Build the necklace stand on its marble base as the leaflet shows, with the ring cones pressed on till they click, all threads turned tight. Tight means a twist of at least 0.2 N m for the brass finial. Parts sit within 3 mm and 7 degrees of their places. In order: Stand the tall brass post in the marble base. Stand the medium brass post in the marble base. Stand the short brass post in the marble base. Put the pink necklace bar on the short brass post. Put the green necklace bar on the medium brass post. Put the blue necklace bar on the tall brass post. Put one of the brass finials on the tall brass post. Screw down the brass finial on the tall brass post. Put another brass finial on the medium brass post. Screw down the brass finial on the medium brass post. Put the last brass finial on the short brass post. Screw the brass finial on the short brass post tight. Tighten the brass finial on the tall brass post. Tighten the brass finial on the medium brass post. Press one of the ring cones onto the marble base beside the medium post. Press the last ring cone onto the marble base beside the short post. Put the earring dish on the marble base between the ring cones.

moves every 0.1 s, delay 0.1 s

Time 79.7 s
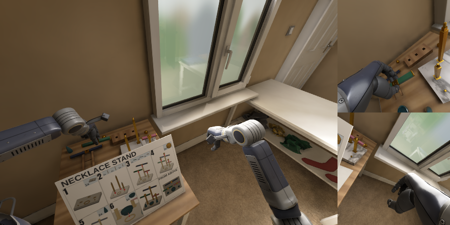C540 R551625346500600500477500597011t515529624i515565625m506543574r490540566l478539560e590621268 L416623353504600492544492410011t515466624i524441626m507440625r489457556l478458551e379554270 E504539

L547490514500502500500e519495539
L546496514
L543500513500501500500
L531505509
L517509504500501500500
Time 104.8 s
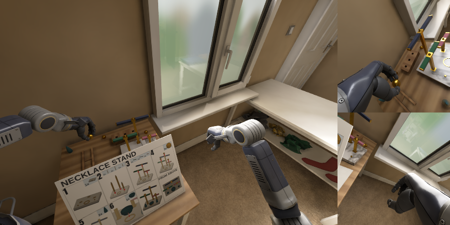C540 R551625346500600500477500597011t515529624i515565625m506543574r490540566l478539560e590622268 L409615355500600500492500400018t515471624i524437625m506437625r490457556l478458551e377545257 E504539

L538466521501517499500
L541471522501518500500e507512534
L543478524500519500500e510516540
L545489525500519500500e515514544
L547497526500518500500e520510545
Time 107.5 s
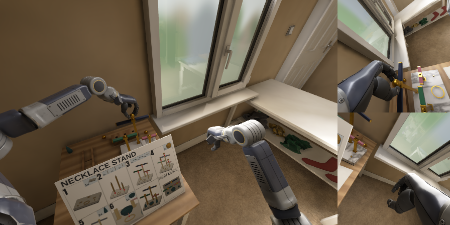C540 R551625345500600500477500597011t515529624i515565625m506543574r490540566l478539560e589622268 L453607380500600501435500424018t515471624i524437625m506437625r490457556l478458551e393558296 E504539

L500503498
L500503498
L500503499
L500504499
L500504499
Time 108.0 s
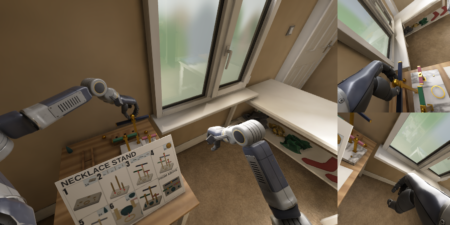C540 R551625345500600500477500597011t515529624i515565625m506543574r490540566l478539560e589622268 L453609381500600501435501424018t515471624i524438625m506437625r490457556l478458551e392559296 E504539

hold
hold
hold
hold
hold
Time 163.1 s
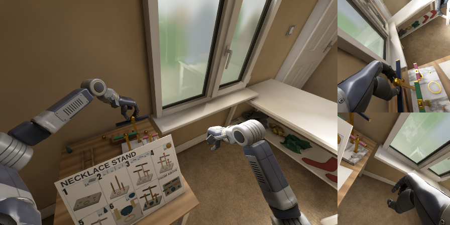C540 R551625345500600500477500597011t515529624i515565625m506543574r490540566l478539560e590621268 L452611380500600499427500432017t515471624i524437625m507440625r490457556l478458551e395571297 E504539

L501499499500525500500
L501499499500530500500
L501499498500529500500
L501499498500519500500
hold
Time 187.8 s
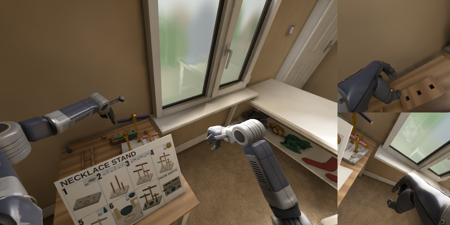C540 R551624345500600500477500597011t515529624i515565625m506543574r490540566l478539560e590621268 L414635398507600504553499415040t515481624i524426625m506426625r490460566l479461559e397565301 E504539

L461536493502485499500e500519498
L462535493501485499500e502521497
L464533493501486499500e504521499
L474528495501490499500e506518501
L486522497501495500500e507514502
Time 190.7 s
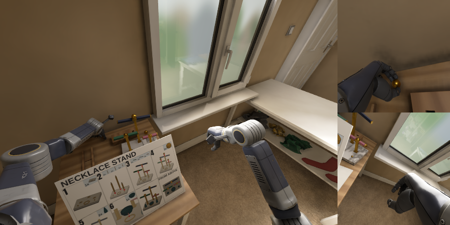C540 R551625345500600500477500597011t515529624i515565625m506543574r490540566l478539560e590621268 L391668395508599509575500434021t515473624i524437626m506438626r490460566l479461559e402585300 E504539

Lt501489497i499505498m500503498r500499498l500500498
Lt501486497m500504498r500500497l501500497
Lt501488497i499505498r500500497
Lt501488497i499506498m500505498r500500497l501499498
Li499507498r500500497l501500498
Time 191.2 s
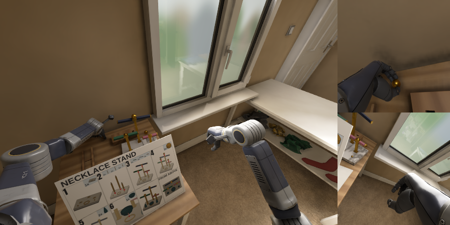C540 R551625345500600500477500597011t515529624i515565625m506543574r490540566l478539560e590621268 L391668395508599509575500434019t515472624i524437625m506438625r490460564l479461557e402585300 E504539

Lm500506497r500500497l500500498
Lt501488497r500500497l500500498
R499499497 L500497499t501487497r500500497l500500498
R494498489500498500500 L500488498500500501500r500499497l500499498
R487496478500496500500 L501475497499501501500l500499498
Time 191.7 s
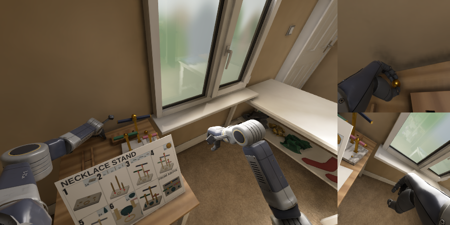C540 R551625345500600500477500597011t515529624i515565625m506543574r490540566l478539560e590622268 L391668395508599509575500434019t515472624i524438625m507439625r490460559l479460553e402585300 E504539

R480494467500494500500 L500462491499503501500e482476492
R477493461500493500500 L500454485499504501500i499507498r499499499l500499499e477469486
R479494465500494500500 L500451481498504501500t501486496e477468481
R485495474500495500500 L501450480498505501500t501484496i499508498m499507498r500499499e480469481
R492498486 L501450480498505502500t502483495i499509498m499507497r500498499e483470481
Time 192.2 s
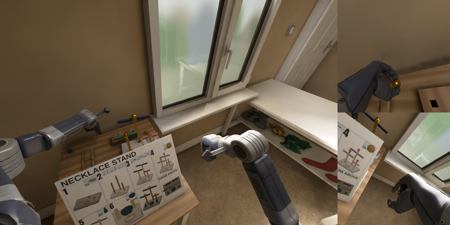C540 R541622329500600500468500595011t515529624i515565625m506543574r490540566l478539560e586625263 L391648390506600507572500431019t515472624i524438625m507439625r490459557l478459551e392571294 E504539

Re499499500 L501449480498505502500e486470481
L501449480498505501500i498509497e488470480
L501449480498505501500e491470481
R501499499 L501449479498505502500e493471481
L501450479498504502500
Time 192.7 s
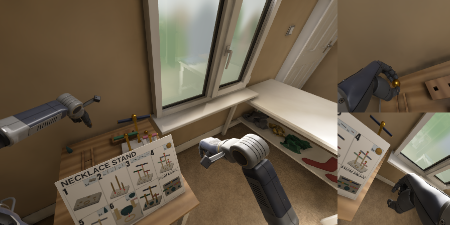C540 R538622326500600500465500594011t515529624i515565625m506543574r490540566l478539560e586626263 L391624381504600504566500425018t515471624i524438625m506439625r490457556l478458551e384555282 E504539

L501451480498504501500e494486481
L501453481499505501500e494496483
L500459484499504501500e495500487
L501468487499503501500e497501493
L501482493e499502498
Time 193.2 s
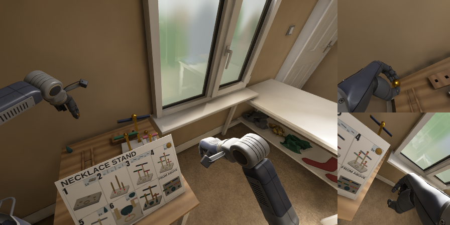C540 R539621326500600500465500594011t515529624i515565625m506543574r490540566l478539560e586626263 L391596370501600501559500419018t515471624i524438625m506439625r490457556l478458551e380547272 E504539

hold
hold
hold
hold
Le499510503
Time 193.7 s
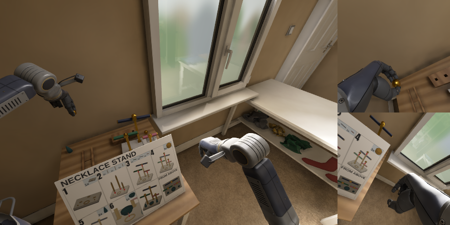C540 R539621326500600500465500594011t515529624i515565625m506543574r490540566l478539560e586625263 L391591368500600500558500419018t515471624i524438625m506439625r490457556l478458551e380548271 E504539

Le498519504
Le499519505
hold
hold
hold
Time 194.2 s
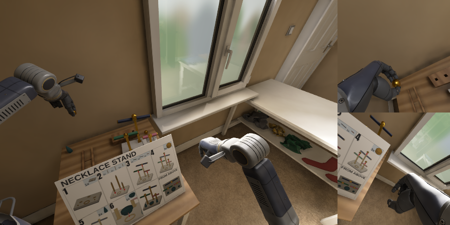C540 R539621326500600500465500594011t515529624i515565625m506543574r490540566l478539560e586626263 L391592368500600500558500419018t515471624i524438625m506439625r490457556l478458551e379554272 E504539

hold
hold
B499495504
B498486511
B497474521
L505496497 B496463529
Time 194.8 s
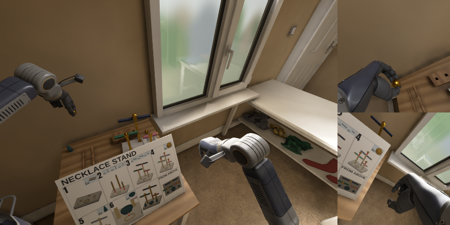C540 R539621326500600500465500594011t515529624i515565625m506543574r490540566l478539560e587626263 L391592368501600500558500419018t515471624i524438625m506439625r490457556l478458551e381554272 E504539

B495453536
Lt501484495m500506498 B494445542
B494439547
B494436550
B494436551
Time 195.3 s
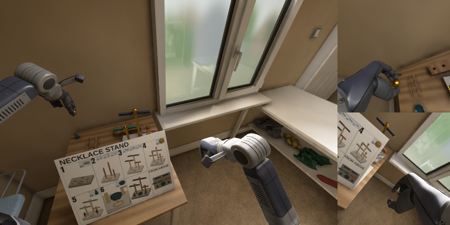C540 R539621326500600500465500594011t515529624i515565625m506543574r490540566l478539560e586626263 L391591368500600500558500419018t515471624i524438625m506439625r490457556l478458551e380554273 E504539

B494437550
B494441547
B495446543
B495454537
B496463529
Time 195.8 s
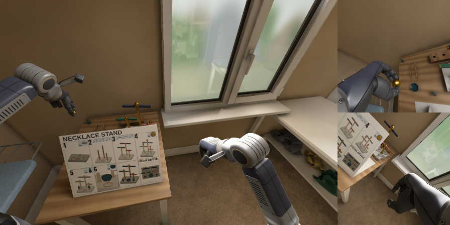C540 R538621326500600500465500594011t515529624i515565625m506543574r490540566l478539560e585626264 L391591368500600500558500419018t515471624i524438625m506438625r490457556l478458551e379554273 E504539

B497474520
B498486511
B500494505
B504493505
B508485511
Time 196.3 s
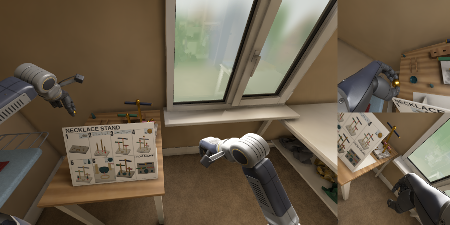C540 R538621326500600500465500594011t515529624i515565625m506543574r490540566l478539560e585626264 L390591368500600500558500419018t515471624i524438625m506438625r490457556l478458551e378554273 E504539

B512475517
B516466522
B519459527
B522453532
L499500499 B526448536
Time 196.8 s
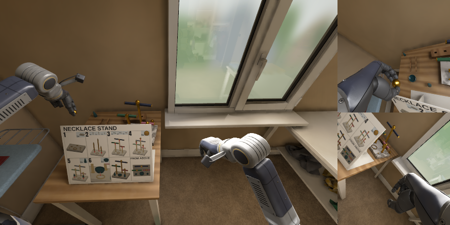C540 R539621326500600500465500594011t515529624i515565625m506543574r490540566l478539560e586626263 L392591368500600500558500419018t515471624i524438625m506438625r490457556l478458551e380554273 E504539

B528444539
B530442541
B531440542
B531439542
B530440542
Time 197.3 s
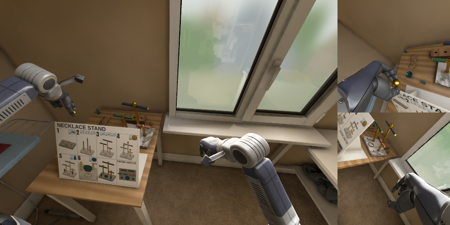C540 R539621326500600500465500594011t515529624i515565625m506543574r490540566l478539560e586626263 L391592368500600500558500419018t515471624i524438625m506438625r490457556l478458551e379554273 E504539

B529442540
B527446537
B524451534
B521456531
B518463526
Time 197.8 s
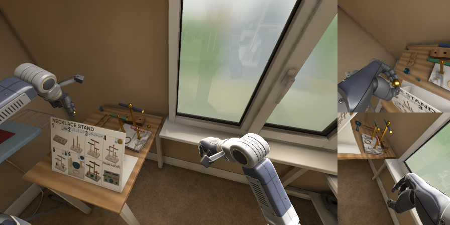C540 R538621326500600500465500594011t515529624i515565625m506543574r490540566l478539560e585626263 L391591368500600500558500419018t515471624i524438625m506438625r490457556l478458551e378554272 E504539

B514471520
B510479514
B506487509
B504495504
B508498506
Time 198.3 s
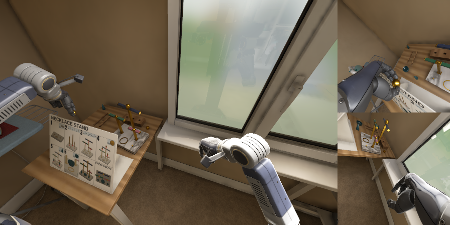C540 R538621326500600500465500594011t515529624i515565625m506543574r490540566l478539560e585626263 L390591368500600500558500419018t515471624i524438625m506438625r490457556l478458551e378554272 E504539

B517498512
B529496521
B540494527
B547492533
B551492536
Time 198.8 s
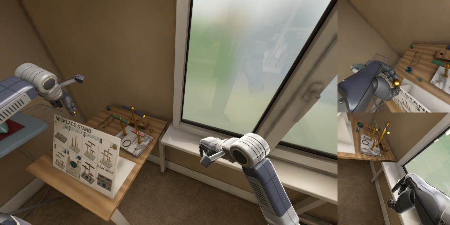C539 R539621327500600500465500594011t515529624i515565625m506543574r490540566l478539560e586626265 L391591369500600501558500419018t515471624i524438625m506438625r490457556l478458551e380554274 E504539

B552492537
B551493536
B547494533
B541494529
B532495523
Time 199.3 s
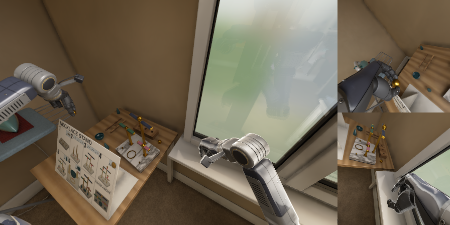C540 R538621326500600500465500594011t515529624i515565625m506543574r490540566l478539560e586626263 L391592368500600500558500419018t515471624i524438625m506438625r490457556l478458551e379554272 E504539

B522497516
B511498508
hold
hold
hold
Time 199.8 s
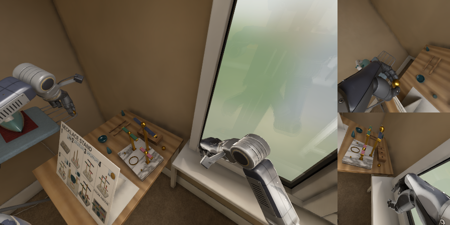C540 R539621325500600500465500594011t515529624i515565625m506543574r490540566l478539560e586626262 L391592367500600500558500419018t515471624i524438625m506438625r490457556l478458551e379554271 E504539

hold
hold
hold
hold
hold
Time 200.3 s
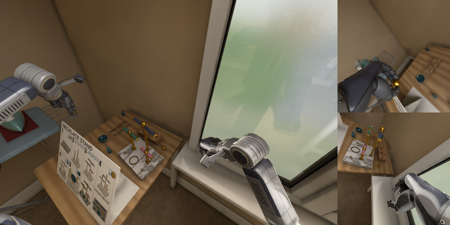C540 R539621326500600500465500594011t515529624i515565625m506543574r490540566l478539560e586626263 L391592368500600500558500419018t515471624i524438625m506438625r490457556l478458551e379554272 E504539

hold
R501495499e500495501 L501494499e501495502
R501487500e500487501 L501487500e501487502
R501480499e501480501 L501479499e501481502
R501475498e502476504 L501474498e501478502
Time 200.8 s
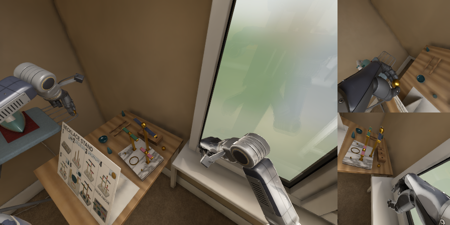C540 R539621326500600500465500594011t515529624i515565625m506543574r490540566l478539560e586625263 L391591368500600500558500419018t515471624i524438625m506438625r490457556l478458551e379554272 E504539

R501475498e501477504 L501474498e501478502
R501477499e500478503 L501476499e501479502
R500479499e500479501 L501479499e501480502
R500479499e500479501 L501478499e501480502
R501480499e500480499 L501480499e500480501
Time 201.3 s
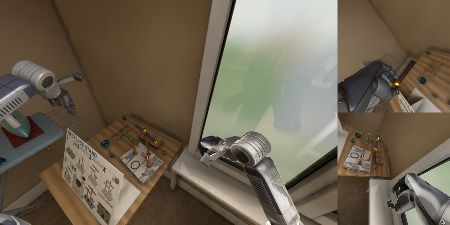C540 R539620326500600500465500594011t515529624i515565625m506543574r490540566l478539560e587623265 L391590368500600500558500419018t515471624i524438625m506438625r490457556l478458551e379552273 E504539

R501480499e500480499 L501479498e500480501
R501480499e500480499 L501479498e500480501
R501482499e499481498 L501481499e500481501
R501487499e498485494 L501486499e500484501
Re498492496
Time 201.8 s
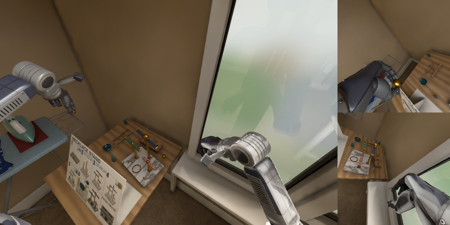C540 R539620326500600500465500594011t515529624i515565625m506543574r490540566l478539560e586625264 L391590368500600500558500419018t515471624i524438625m506438625r490457556l478458551e379553272 E504539

hold
hold
hold
hold
L512507498500499500500
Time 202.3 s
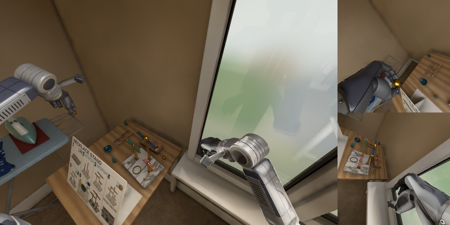C540 R539622326500600500465500594011t515529624i515565625m506543574r490540566l478539560e586626263 L391592368500600500558500419018t515471624i524438625m506438625r490457556l478458551e379554272 E504539

L523518499501498499500
L532527500501497499500
L537532500501496498500e505511514
L540534499502496498500
L539534499502496498500
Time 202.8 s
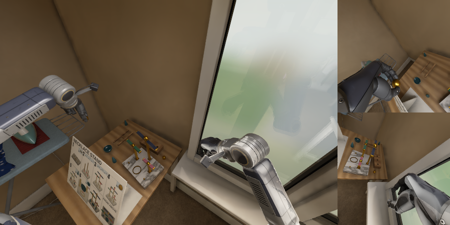C540 R539621326500600500465500594011t515529624i515565625m506543574r490540566l478539560e586625263 L403603368502600501562500421018t515471624i524438625m506438625r490457556l478458551e381558277 E504539

L540534499501497498500
L540534499501497498500
L540534499502496499500e515518523
L540535499502496499500e518518524
L540535499502496498500e520521523
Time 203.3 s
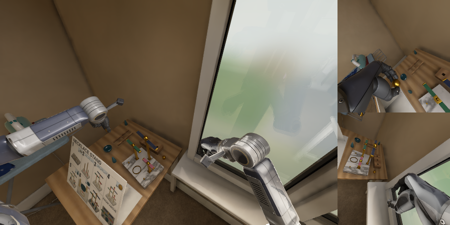C540 R538621326500600500465500594011t515529624i515565625m506543574r490540566l478539560e586625263 L425622368505600505567500426018t515471624i524438625m506438625r490457556l478458551e386569287 E504539

L539534499501496498500e522521523
L538533499501496498500e524521522
L536532499502497499500e524522519
L525527499501498499500e519518513
L514520499501499499500e512512507
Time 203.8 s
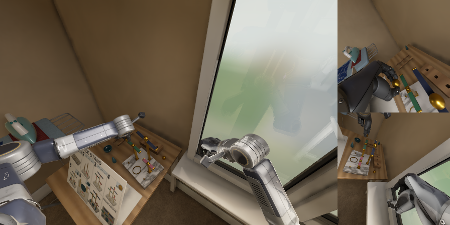C540 R538621326500600500465500594011t515529624i515565625m506543574r490540566l478539560e586626263 L445641369508599508572500431018t515471624i524438625m506438625r490457556l478458551e398581299 E504539

L505511499
L502504499
hold
hold
L500499499
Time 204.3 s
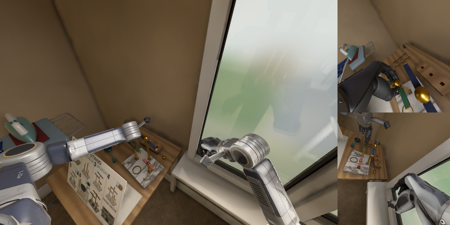C540 R538621326500600500465500594011t515529624i515565625m506543574r490540566l478539560e586625263 L449648369508599509573500431018t515471624i524438625m506438625r490457556l478458551e401584300 E504539

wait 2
L499501498
L499502498
L500502498
L500502499
L500503499
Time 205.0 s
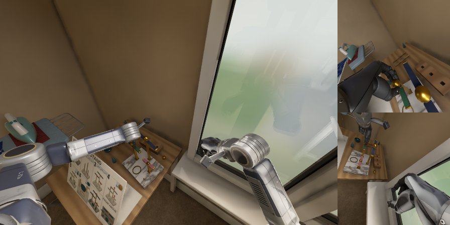C540 R538621326500600500465500594011t515529624i515565625m506543574r490540566l478539560e586626263 L449649368509599509573500431018t515471624i524438625m506438625r490457556l478458551e401584300 E504539

L500503499
L500503499
L500502499
L501501499t503483495i498510497
hold
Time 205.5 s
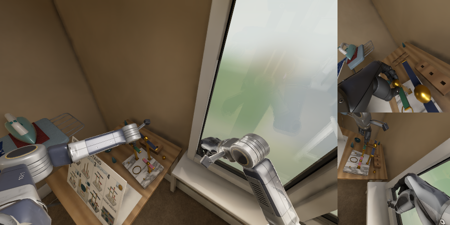C540 R538621326500600500465500594011t515529624i515565625m506543574r490540566l478539560e586625263 L449651368508599509573500431018t515471624i524438625m506438625r490457556l478458551e401586300 E504539

hold
hold
L500499499500499500500
L500499500500512500500
L501500501500536500500e476485482
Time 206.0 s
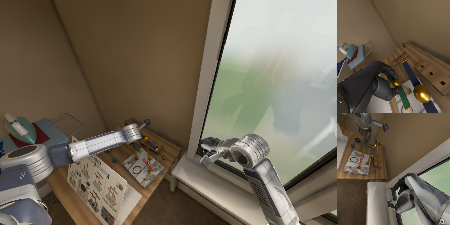C540 R538621326500600500465500594011t515529624i515565625m506543574r490540566l478539560e586625263 L449651369509599509572500430018t516471624i523437625m506439625r490457556l478458551e401586300 E504539

L500500500500550500500
L500500499500550500500t500483495m500505498e475476479
L500500499500545500500t500487496i499508498m500504499
L500500500501528499500t500495499i500503499m500502500e492479496
L500499500501511499500t500501500i500499500m500499500
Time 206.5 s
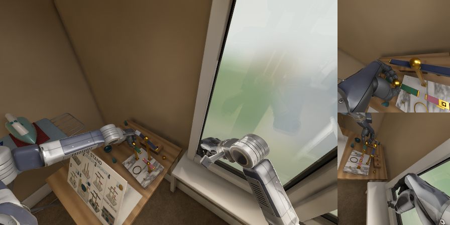C540 R539622326500600500465500594011t515529624i515565625m506543574r490540566l478539560e586626263 L449651369512599499499500400018t516471624i523437626m506439625r490457556l478458551e390575291 E504539

Lt500502500i500498500m500498500
L501500499500498500500t500503500i500497500m500497500
L501500498500482500500t500504500i500496500m500496500e505527498
L501499497500463500500t500502500m500495500r500501501l500500501
L500498498500451500500t499500500r500502503
